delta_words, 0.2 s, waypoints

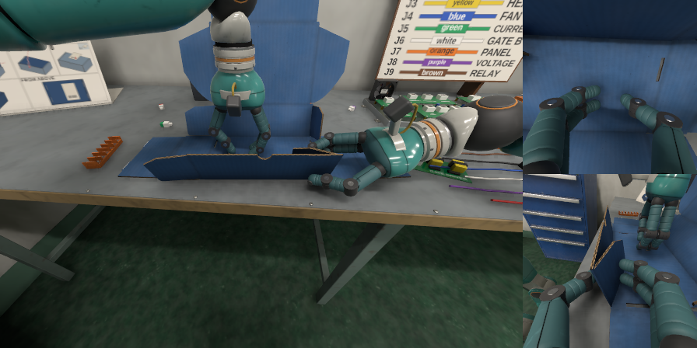R 90 193 227, -94 35 1, -5 -14 99, 25, tips 0 -21 144, 12 21 146, -12 22 146. L -40 205 310, 0 100 1, -100 -1 2, 27, tips 0 23 144, 12 -21 145, -12 -21 145. Base. Head 0 42. Camera 1023, 0 67 74, 100 0 0

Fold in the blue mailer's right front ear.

R right 20 away 5 tipright 1 close 4t500502500i500498500m500497500 L left 1 down 11 near 1 tipaway 0 open 7t500503502i500496501m500496501 B500500500 E500500
